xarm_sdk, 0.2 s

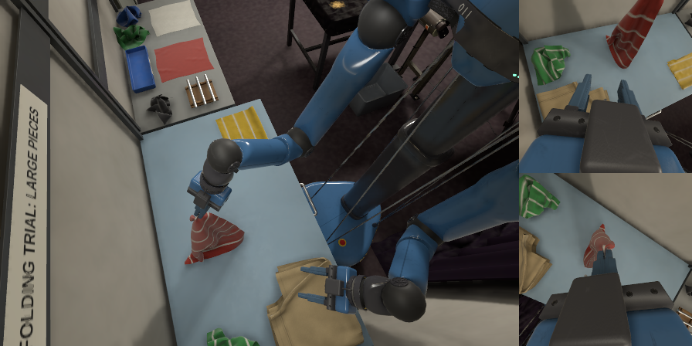R 653 -137 1169, 53 7 -85, 48 -85 22, 3. L 500 160 1132, 59 -49 -64, -64 -77 0, 51. Base. Camera 579 112 1826, -17 -37 -91, -86 50 -4
right.set_servo_cartesian([652.8, -136.7, 1169.1, 165.2, -28.8, 36.5])
right.set_gripper_position(23)
left.set_servo_cartesian([499.7, 159.9, 1132.5, 179.8, -50.0, -39.6])
left.set_gripper_position(457)
base.move(0.0, 0.0, 0.0)

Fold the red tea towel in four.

right.set_servo_cartesian([652.3, -137.3, 1174.6, 165.1, -28.8, 36.5])
right.set_gripper_position(22)
left.set_servo_cartesian([500.2, 160.1, 1137.6, 179.7, -50.0, -39.6])
base.move(0.0, 0.2, 0.0)
